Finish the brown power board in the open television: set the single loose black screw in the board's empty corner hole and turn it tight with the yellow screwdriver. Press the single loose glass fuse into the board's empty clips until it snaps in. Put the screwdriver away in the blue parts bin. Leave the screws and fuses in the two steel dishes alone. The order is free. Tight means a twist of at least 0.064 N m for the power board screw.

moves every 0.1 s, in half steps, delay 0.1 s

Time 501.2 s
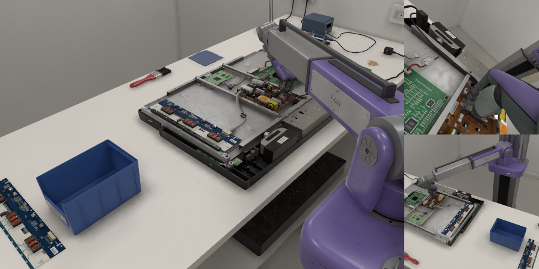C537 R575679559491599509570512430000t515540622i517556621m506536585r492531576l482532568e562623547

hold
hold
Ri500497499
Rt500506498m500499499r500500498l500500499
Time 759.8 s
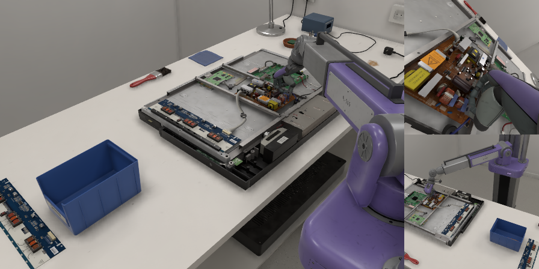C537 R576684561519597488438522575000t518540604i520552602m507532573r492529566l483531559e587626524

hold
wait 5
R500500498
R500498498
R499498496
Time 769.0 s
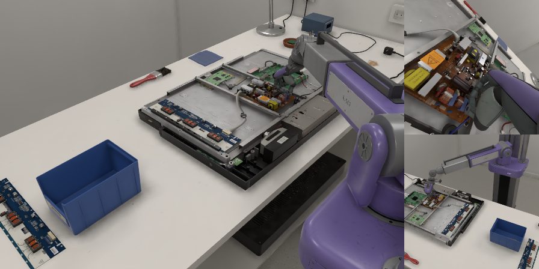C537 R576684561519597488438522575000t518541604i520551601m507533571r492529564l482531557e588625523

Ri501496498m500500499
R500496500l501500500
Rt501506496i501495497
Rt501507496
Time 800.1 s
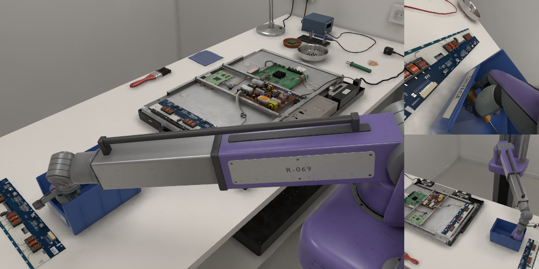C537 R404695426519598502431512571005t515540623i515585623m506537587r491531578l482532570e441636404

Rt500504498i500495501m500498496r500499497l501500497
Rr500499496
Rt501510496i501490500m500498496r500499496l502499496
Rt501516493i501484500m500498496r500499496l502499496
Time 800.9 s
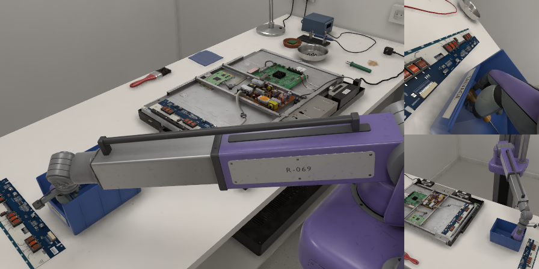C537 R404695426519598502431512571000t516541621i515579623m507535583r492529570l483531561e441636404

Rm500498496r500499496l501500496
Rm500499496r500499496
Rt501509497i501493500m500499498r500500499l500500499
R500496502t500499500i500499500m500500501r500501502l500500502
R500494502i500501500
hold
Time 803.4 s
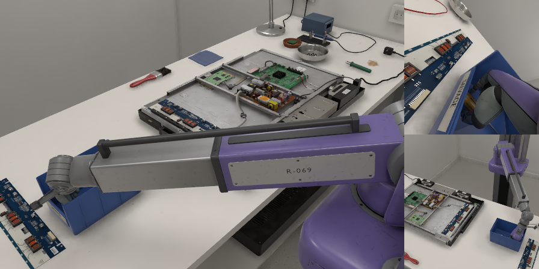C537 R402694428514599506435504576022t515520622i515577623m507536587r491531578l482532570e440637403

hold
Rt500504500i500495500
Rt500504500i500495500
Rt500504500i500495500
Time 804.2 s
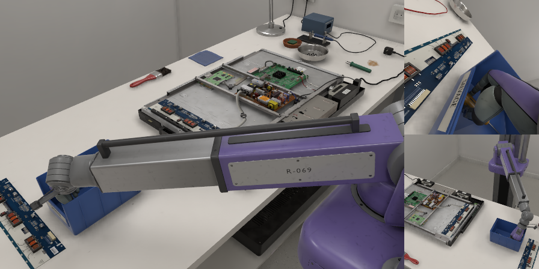C537 R402694428514599506435504576009t515528622i515566623m507536587r491531578l482532570e440637403

Rt501511496i501489498m500499497r500499497l501499498
Rt502518493i503483496m500498496r500499496l501499496
Rt502518493i503482495m500498496r500499496l502499496
Rt502516495i503483496m500498496r500499496l502500496
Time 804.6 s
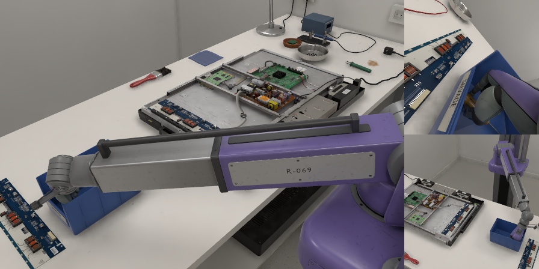C537 R402694428514599506435504576005t515530621i516565623m507535583r491530575l483531567e440637403

Rt501509497i501490498m500498496r500499496l501500496
Rt500506498i500494499m500499496r500499496
Rm500499496r500499496
hold
R502494500i501493499m500500499r500500498l500500501
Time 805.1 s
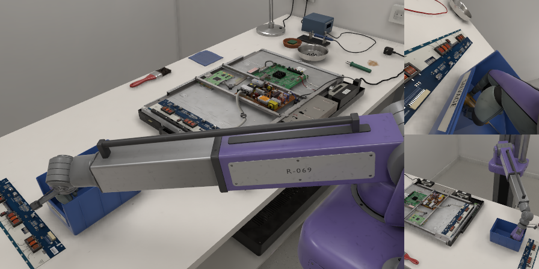C537 R402694428514599506435504576006t515529621i515565623m507533578r492529571l483531562e440637402

R502486502503500497500t501506499
R502472502507500492500t501507499i501492499r500501498
R505458503510500490500t501508499i501493499m500500499r500500497l501500500
R507448505512498489500t501507499i501494499m500500497l501500499
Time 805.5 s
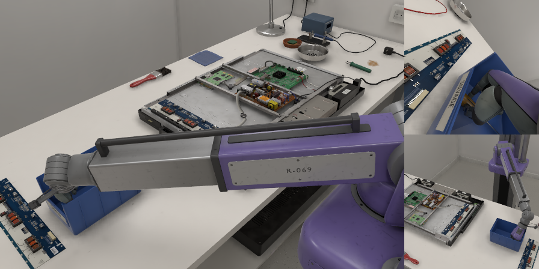C537 R402691429517598509436504576000t515534621i516559622m507533578r492529571l483531562e439633401

R509446504514498487500t500505499i501495499r500500496l501500498
R511448506514498487500t499495502i500499500m500500502r500500501l500500502
R509462506510500490500t499497502i500498500m499503511r499502509l499501510
R507482503t499501502i500498500
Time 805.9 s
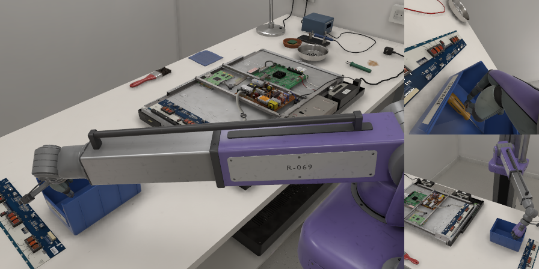C537 R404679430526595519435503576000t515535622i517555621m507534579r492529572l483531563e437626399

hold
Rt500506500m500501503l500501503
Rt500506500
Rt500503499i500497499r500500499
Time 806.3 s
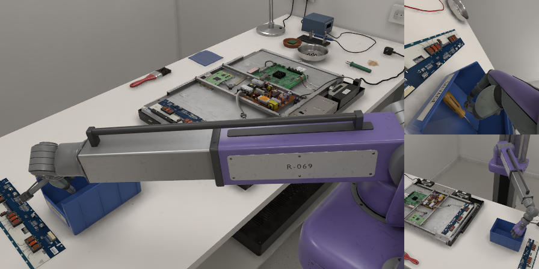C537 R404679430527594520435503576000t515539622i517553620m506536586r491531579l482532570e437626398

Rt500505498i501495499m500499497r501499496l501500498
Rt500506497m501498496l501499497
Rm501498496r500499496l501499496
Rm501498496r500499496l501500497
Rm500498496r500499496l501500497
Rm500499497
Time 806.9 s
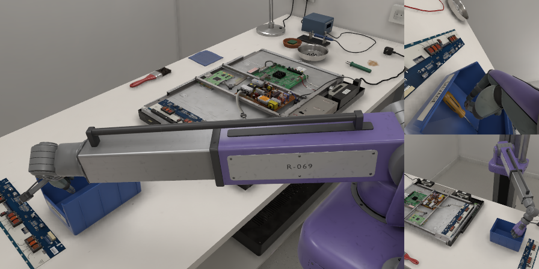C537 R404679430527594520435503576000t515540622i518551620m507535583r492530574l483531565e437626398

R502500500497500503500t500500499i499502500m500499498r500500499l500500501
R500504498491500508500t500490500i498514503m500500501r500501503l500500502
R495508497486498511500t500482500i498522503m500501503l499501504
R493510495483498514500t500482500i498521502m500501504r500501503l499502504
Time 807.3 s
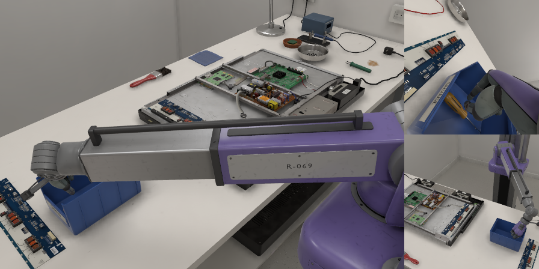C537 R403680429522596514435504576002t515532622i516562622m506535584r492530575l482531566e438626400

R495510497483498514500r499501503l500501502
R497508497488498511500l500501502
R500502498493498508500r500500501
R502500500497500503500
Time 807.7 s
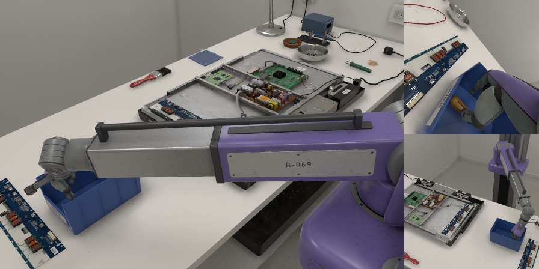C537 R402682428515599506433506574020t515520622i515575623m506536586r491531578l482533569e441627403

Rl500500501
R502498500l500500502
Rl500500501
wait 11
R502506502
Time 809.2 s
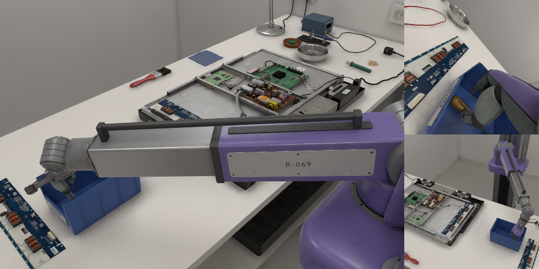C537 R402682428515599505433506574021t515520622i515575623m506536586r492531578l481532570e441627404

R502518502
R502530500
R502536500
R502532500
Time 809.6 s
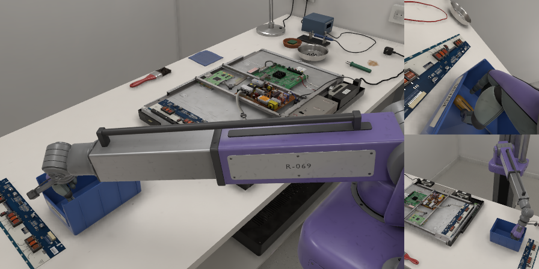C537 R402689428515599505433506574021t515520622i515575623m506536586r492531578l481532570e440632404

R502522502
R502512502
hold
hold
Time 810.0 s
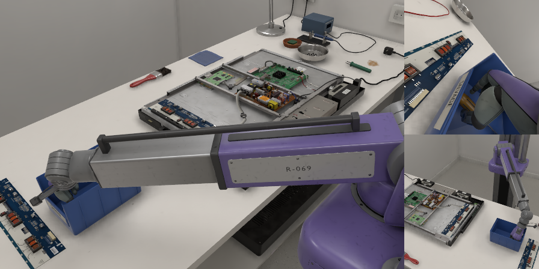C537 R402692429515599505433506574021t515520622i515575623m506536586r492531578l481532570e440635404

hold
R502498500
R502502500
R502504500
R502504500
R504504499
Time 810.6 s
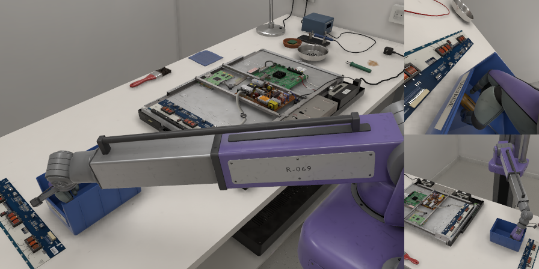C537 R402693428515599505434506574021t515520622i515575623m506536586r492531578l481532570e440636404

R504506499
R502504500
R502502500502498502500
R502500500
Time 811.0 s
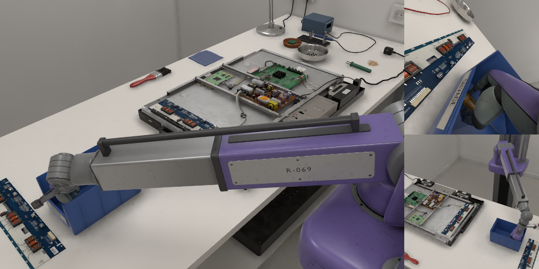C537 R402694428515599505433506574021t515520622i515575623m506536586r492531578l481532570e441637403

R502500500500500500500
hold
hold
hold
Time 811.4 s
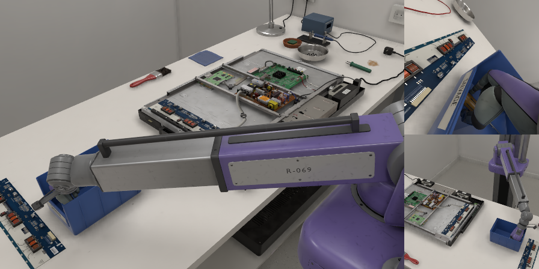C537 R402695428515599506433506574020t515520622i515575623m506536586r492531578l481532570e440638403

Rt500502500i500491499
Rt500504500i501488499
Rt500504500i501490499
Rt500504500i500497500
Rt500503500i500499500
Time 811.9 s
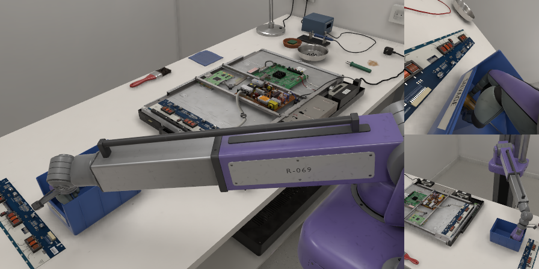C537 R402695428515599506433506574012t515523622i516564622m506536586r492531578l481532570e440638403

Rt500499500
Ri501497499
Rt500503500i500497500
Rt501511498i501491498m500499498r500499497l501499498
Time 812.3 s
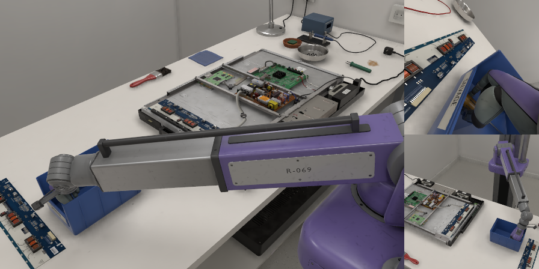C537 R402695428515599506433506574012t515523622i516563622m506536586r492531578l481532570e440638403

Rt501518495i502485496m500498496r500499496l502499496
Rt502519494i503483495m500498496r500499496
Rm500498496r500499496l502500496
Rt501517495m500498496r500499496l501499496
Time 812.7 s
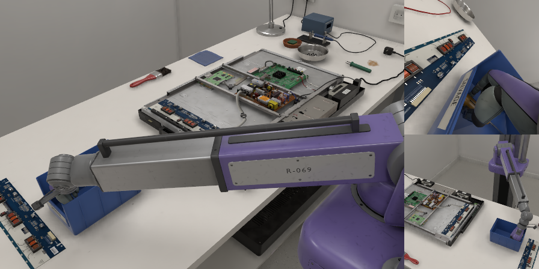C537 R402695428515599506433506574007t515526622i516562622m506534582r492530574l483531566e440638403

Rm500499496r500499496
Rm500499496r500499496l501499496
R502494500502500500500t501514496i501489497m500499496r500499496l501500496
R502484500503500497500t501512497i501491498m500499496r500499496
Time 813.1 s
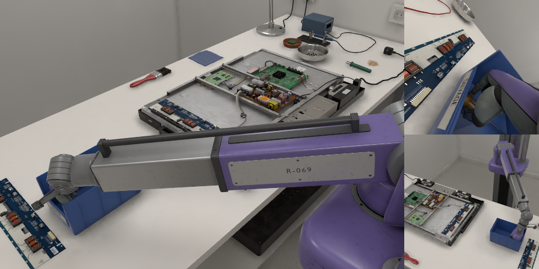C537 R402695428515599506433505574007t515525622i516561622m507533578r492529570l484530561e440637403

R504470501507500494500t501510497i500493498m500499496r500499496l500500497
R505456503510498492500t501508498i501494499m500499496r500500496
R507446503512498489500t501507498i501495499m500500497
R509442504514498489500t501506498i501495499l500501500
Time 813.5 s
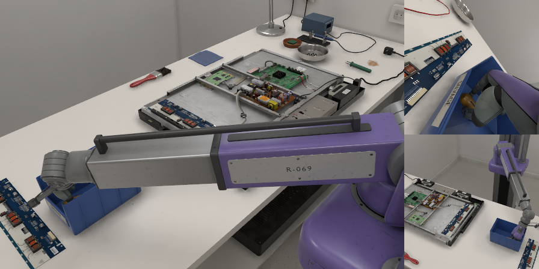C537 R403685429521597514433504574006t515526622i516562622m507532573r492528566l483530558e439631401

R511444506514498489500t500505499m500501499
R514448507514500487500i500496499m500501500r500501499l501501502
R517448511516500486500t500505499m500501501
R519450512516500488500t500508499i501494499m500501502l501500503
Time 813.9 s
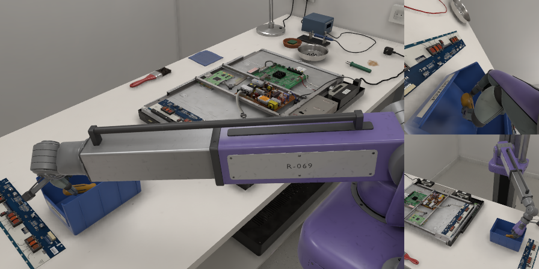C537 R406674431530592524432502574007t515526622i516562622m507533573r492529566l483531558e437623398

R523452513516500488500r499500500
R526456517516500486500m500500502
R528460517514502487500r499500500l500500502
R526468517512502489500i500495499l500500502
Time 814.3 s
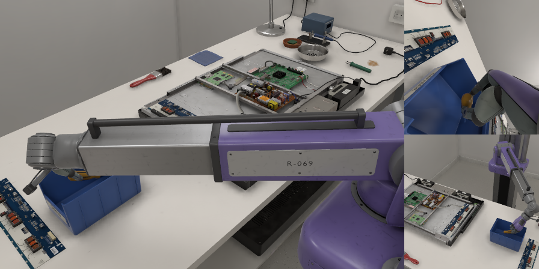C537 R411666435537587533433501574006t515526622i516561622m507533575r492529567l483531559e438618397

R521474514510502492500m500500501
R517480511507500492500
R512486508505500495500
hold
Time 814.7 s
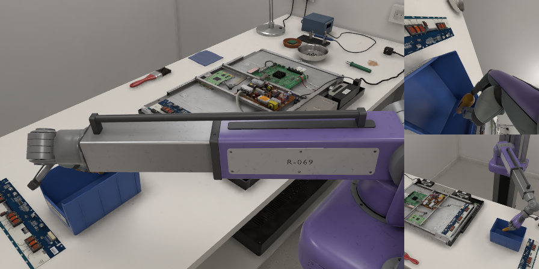C537 R414662437542583537433500575006t515526622i516561622m507533575r492529568l483531560e439616397

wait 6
Rm500500501r500501500l501500502
Rt500507498i501496499
hold
Rt499506498m500501501l501500502
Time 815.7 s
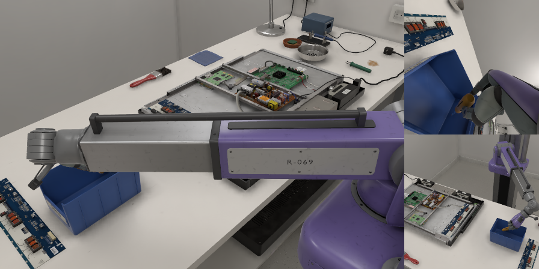C537 R414662437542583538434500575006t516527622i516562622m507533576r492530569l483531561e439616397

Rr500499500
Rm500500501
Rt500505499m500500501l500500502
hold
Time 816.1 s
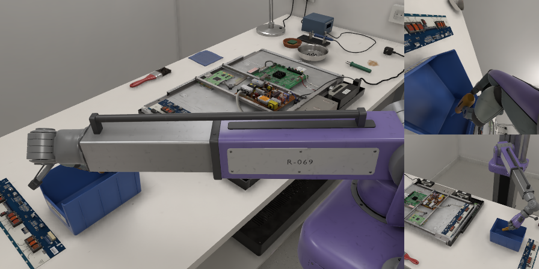C537 R414662437542583538434500575006t515527622i516562622m507533577r492529570l483531562e439616397

hold
R509490506
R515484511
R519482514
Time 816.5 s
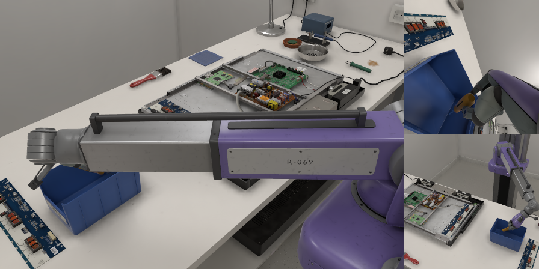C537 R415661438542583538434500575006t515527622i516562622m507533578r492529570l482531563e441615398

R519482514
R519480514
R517480515
R512488510
